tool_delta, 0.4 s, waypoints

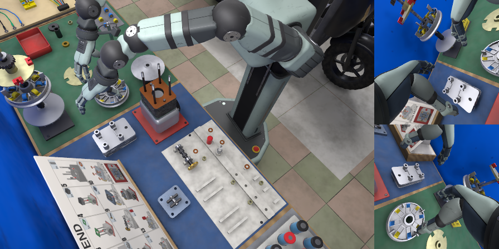R -278 703 587, 16 99 7, -53 14 -84, 81, tips 13 -10 103, 17 86 105, 4 90 105, -11 91 102. L -236 689 454, 12 99 -2, 95 -11 28, 81, tips 13 18 99, 18 -97 100, 3 -98 101, -10 -98 98. Base. Camera 880, 3 88 48, 100 -4 0

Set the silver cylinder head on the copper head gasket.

R506506492528526537500t500500500i500503499m500500499r500500500 L487496507511491543500t500500500i500500500m500500500r500500500 B500500500
